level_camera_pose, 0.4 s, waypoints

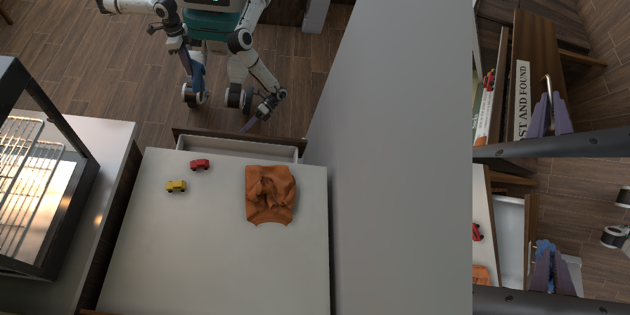R -170 919 923, 23 96 -17, 14 14 98, 8. L 36 1199 806, -68 43 -59, 6 84 53, 9. Base. Camera 1829, 1 87 50, 100 -1 0
R457730481523596483514514598008 L509800452432543441506584553009 B500500500

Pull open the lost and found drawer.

R457730481523596483514514598005 L509800455430542442506584554000
